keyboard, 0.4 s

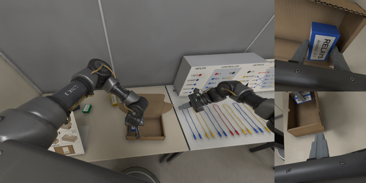R 286 589 385, -77 64 0, 1 0 100, 0. L -18 682 319, -1 95 31, -100 -1 0, 52. Base. Camera 1544, 0 74 67, 100 0 0

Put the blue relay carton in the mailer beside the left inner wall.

L> d3 f44 z10
